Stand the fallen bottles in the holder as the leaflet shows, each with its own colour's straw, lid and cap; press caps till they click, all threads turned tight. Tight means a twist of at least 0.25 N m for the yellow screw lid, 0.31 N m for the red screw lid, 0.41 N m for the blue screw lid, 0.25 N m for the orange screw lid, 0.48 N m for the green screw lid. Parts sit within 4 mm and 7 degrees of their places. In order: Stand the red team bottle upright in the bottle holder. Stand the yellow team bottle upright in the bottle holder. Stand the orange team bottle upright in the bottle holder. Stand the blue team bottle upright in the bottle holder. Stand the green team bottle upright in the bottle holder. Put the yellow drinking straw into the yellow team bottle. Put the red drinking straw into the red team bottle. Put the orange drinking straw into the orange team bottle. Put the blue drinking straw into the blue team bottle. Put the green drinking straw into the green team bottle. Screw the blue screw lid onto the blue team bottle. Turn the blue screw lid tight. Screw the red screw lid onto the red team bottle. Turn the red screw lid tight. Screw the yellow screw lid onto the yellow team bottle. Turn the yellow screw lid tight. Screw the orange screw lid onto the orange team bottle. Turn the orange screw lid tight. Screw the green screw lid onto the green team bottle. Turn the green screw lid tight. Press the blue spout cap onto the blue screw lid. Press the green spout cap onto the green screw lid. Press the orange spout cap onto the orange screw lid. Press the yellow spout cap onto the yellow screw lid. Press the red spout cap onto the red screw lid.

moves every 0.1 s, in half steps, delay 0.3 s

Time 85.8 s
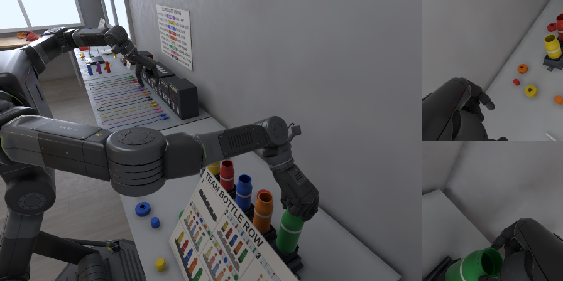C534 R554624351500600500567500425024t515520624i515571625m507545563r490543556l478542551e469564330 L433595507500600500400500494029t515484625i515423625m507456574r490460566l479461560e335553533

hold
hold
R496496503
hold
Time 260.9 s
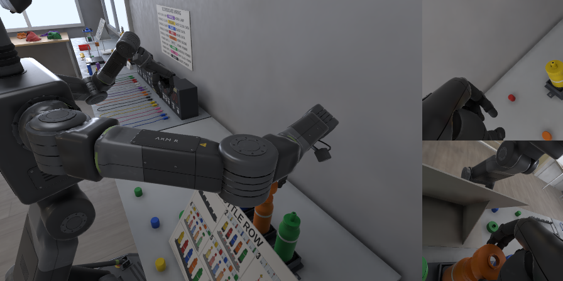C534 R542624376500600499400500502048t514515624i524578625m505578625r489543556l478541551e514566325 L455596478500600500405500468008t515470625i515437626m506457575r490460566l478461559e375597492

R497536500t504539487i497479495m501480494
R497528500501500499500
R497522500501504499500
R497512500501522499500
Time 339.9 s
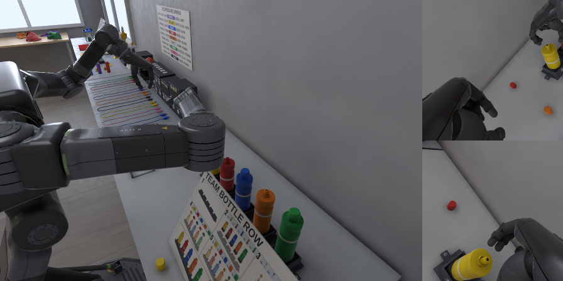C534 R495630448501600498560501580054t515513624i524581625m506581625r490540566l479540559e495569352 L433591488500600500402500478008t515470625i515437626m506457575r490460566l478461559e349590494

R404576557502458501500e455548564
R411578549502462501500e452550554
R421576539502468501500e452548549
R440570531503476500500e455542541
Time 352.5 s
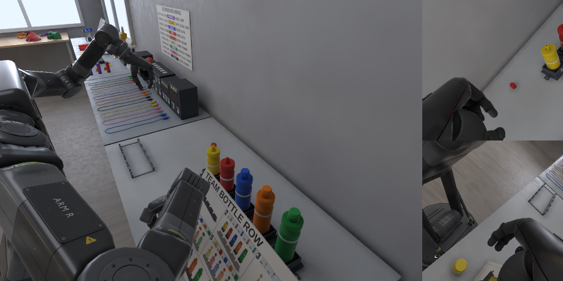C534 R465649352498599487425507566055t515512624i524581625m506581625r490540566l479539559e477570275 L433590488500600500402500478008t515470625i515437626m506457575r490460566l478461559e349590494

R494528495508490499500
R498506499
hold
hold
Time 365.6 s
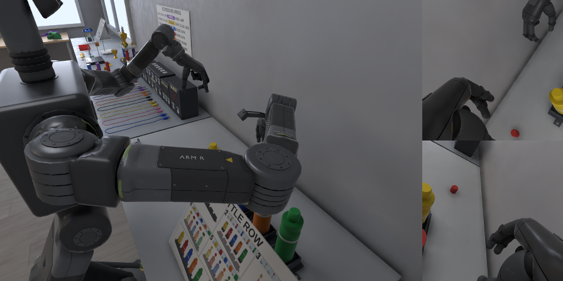C534 R547623426503600502500498600042t515519625i524575626m506575625r490541566l479539559e525572326 L486591477500600500400500494075t515503626i519402626m505423623r490460566l478461559e404590497

hold
L506530510500496500500t500492501i500503501m500504500
L516564525500492500500t500486501i500509501m500510500
L525598537500486500500t500484501i500511501m500512500
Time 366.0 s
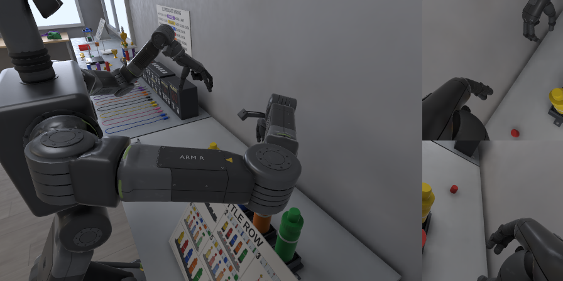C534 R547623426503600502500498600042t515519625i524575626m506575625r490541566l479539559e525572326 L486591477500600500400500494096t515512623i523394624m506394625r490460566l478461559e404590497

L529610543500482500500t500487500i500512500m500512500
L530620546500478500500t500494500i500511500m500512500
L531620547503476499500t499493500i500511500m500512500
L532620545503474499500t500493500i500501500m500501500
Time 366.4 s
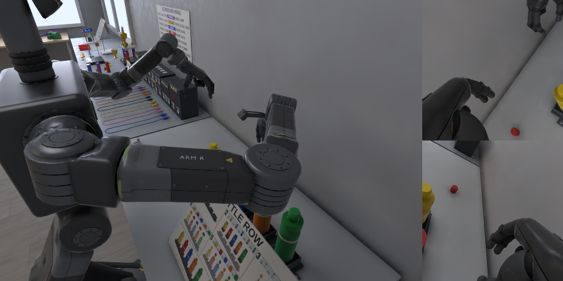C534 R547623426503600502500498600042t515519625i524575626m506575625r490541566l479539559e525572326 L489601482500600499401500489080t515499624i523403626m506403625r490460566l478461559e401594496

L532618545503474499500t500488500i500501500m500501500r500500498l501500499
L532622545501476498500t500499500i500504500m500503500r501500500l501500500
L531620544501476498500t500499500i500504500
L526610539501480498500t500504500i500501500m500502500r500500501l500500501
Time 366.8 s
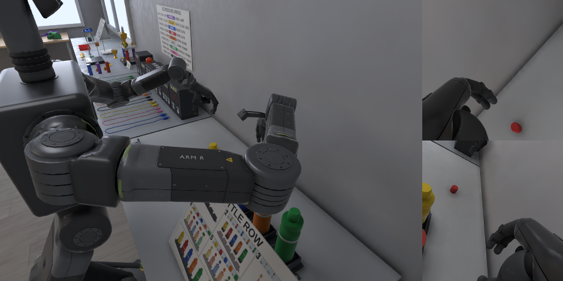C534 R547623426503600502500498600042t515519625i524575626m506575625r490541566l479539559e525572326 L495625491500600500403499474058t515489624i523415626m506416625r490460566l478461559e398603492

L523600533503482499500i500501500m500501500
L517584523503486499500
L511570513501490498500
L504540505
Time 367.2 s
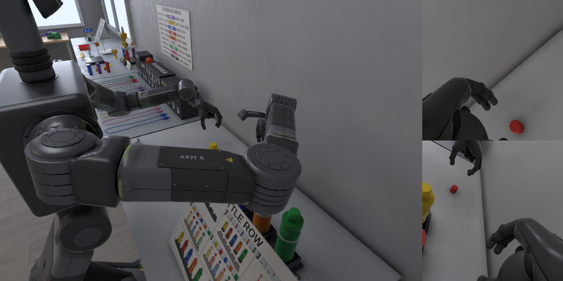C534 R547623426503600502500498600042t515519625i524575626m506575625r490541566l479539559e525572326 L501649500499600499409499459052t515485624i523418626m506418625r491460566l479461559e401611486

hold
hold
hold
hold
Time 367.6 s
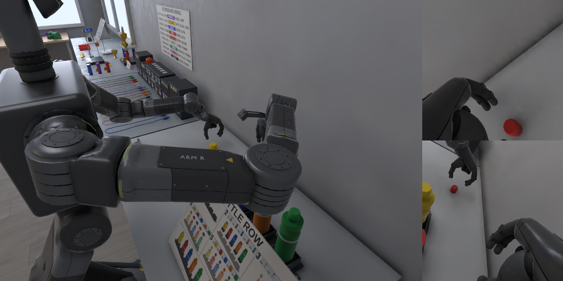C534 R547623426503600502500498600042t515519625i524575626m506575625r490541566l479539559e525572326 L504663504500600499412499453053t515487624i523418626m506419625r490460566l479461560e404616482

hold
L500498500
hold
L501496498
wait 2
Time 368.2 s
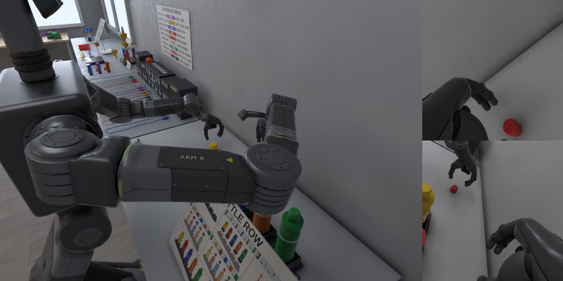C534 R547623426503600502500498600042t515519625i524575626m506575625r490541566l479539559e525572326 L504664504500600500412500453053t515487624i523418626m506419625r490460566l479461560e404616482

hold
L499522497t500495500i500505500m500505500
L499546497
L497562496i500505500m500505500
L496552498502498501500t500496500i500506500m500505500
L496544498t500496500i500506500m500505500
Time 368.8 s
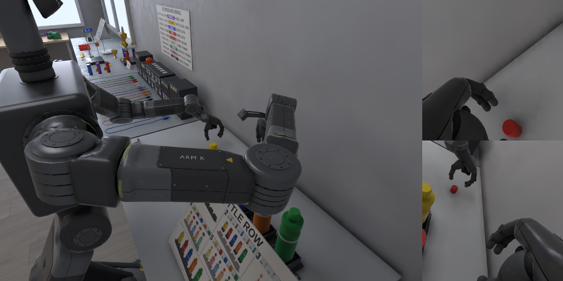C534 R547623426503600502500498600042t515519625i524575626m506575625r490541566l479539559e525572326 L504666504500600500412500453048t515485624i523421626m506421625r490460566l479461560e404616481

L499534497t500496500i500506500m500505500
L499520497t500496500i500506500m500505500
L499506497t500496500i500506500m500505500
Lt500496500i500506500m500505500
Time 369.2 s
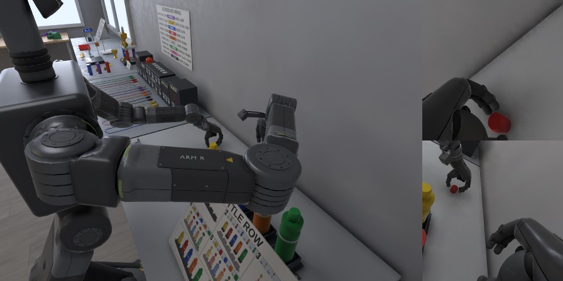C534 R547623426503600502500498600042t515519625i524575626m506575625r490541566l479539559e525572326 L504677504499600500412499452037t515480624i523428626m506428625r490460566l479461560e405619478

L498498499t500496500i500506500m500505500
Lt500495500i500506500m500505500
Lt500499500i500502500m500501500
Lt501488497i499506498m500504498r500500499l500500499
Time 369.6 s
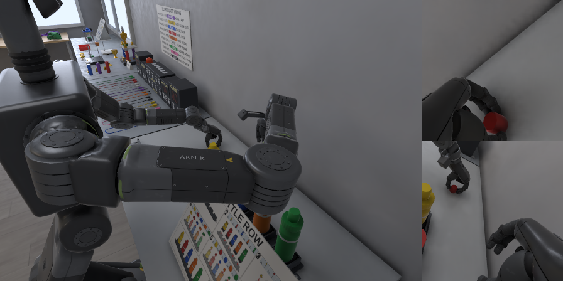C534 R547623426503600502500498600042t515519625i524575626m506575625r490541566l479539559e525572326 L504679504499600500412500452026t515476625i523435626m506434625r490460566l479461560e406620477

Lt502477493i498511496m499509496r500500497l500500497
Lt503470489i498514494m499513494l501500497
L499478497500502500500t503472490r500500497
L502442496500504500500t503472490i498516494m500515494r500500497l501499497
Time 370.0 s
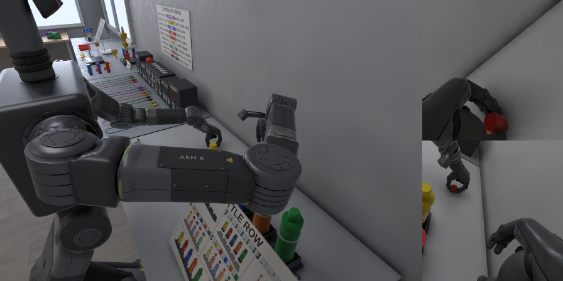C534 R547623426503600502500498600042t515519625i524575626m506575625r490541566l479539559e525572326 L504679504499600500412500452023t515475625i524438626m506436625r490460565l479461559e406620477

L513406489501510498500
L529388480500518500500i497514495r500500497l500500498
L545386463500528500500r500499497l500500498e537460527
L557392447500532500500
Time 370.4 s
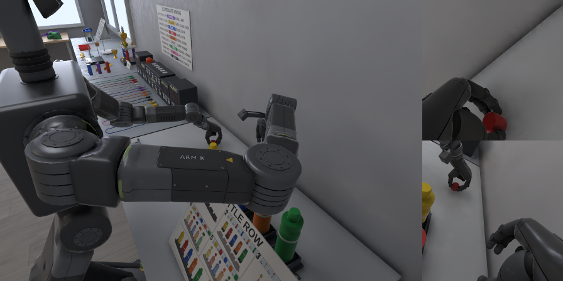C534 R547623426503600502500498600042t515519625i524575626m506575625r490541566l479539559e525572326 L504672504500600500411500454020t516473624i525439625m506436625r490460561l479460555e405619478

L555408425500536500500
L548426401499536502500i497513496r500499498l500499498
L535448382499536502500
L525462372498536499500
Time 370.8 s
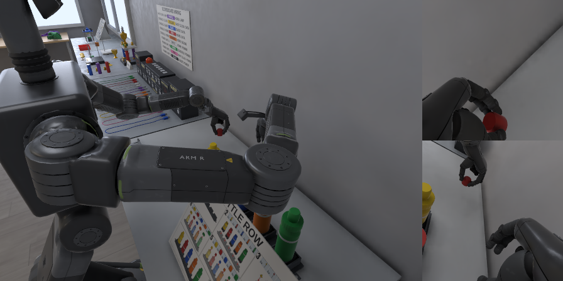C534 R547623426503600502500498600042t515519625i524575626m506575625r490541566l479539559e525572326 L513651496500600501404500471019t516473624i524440625m506436626r490459558l479460553e411612483

L516476367498536499500m499516493r499499499l500499499
L512482365498536499500
L508486365498534499500
L507484367498532499500
